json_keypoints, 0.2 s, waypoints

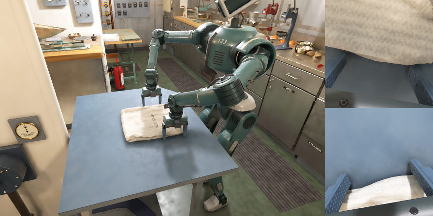R 426 -162 840, -1 0 -100, -100 -1 1, 96. L 387 172 840, 1 0 -100, -100 -1 -1, 96. Base. Camera 665 919 1490, -23 -82 -52, -96 27 0
{"right": {"points": [426.7, -161.9, 959.6, 483.9, -161.7, 839.2, 368.0, -162.8, 839.9]}, "left": {"points": [385.6, 172.2, 959.8, 328.5, 171.2, 839.2, 444.9, 172.3, 840.3]}, "base": [0.0, 0.0, 0.000]}

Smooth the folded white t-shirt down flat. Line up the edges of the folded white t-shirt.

{"right": {"points": [426.5, -166.0, 959.6, 483.7, -165.8, 839.2, 367.9, -166.9, 839.9]}, "left": {"points": [385.7, 176.2, 959.8, 328.6, 175.2, 839.2, 445.1, 176.5, 840.3]}, "base": [-0.1, 0.0, 0.000]}
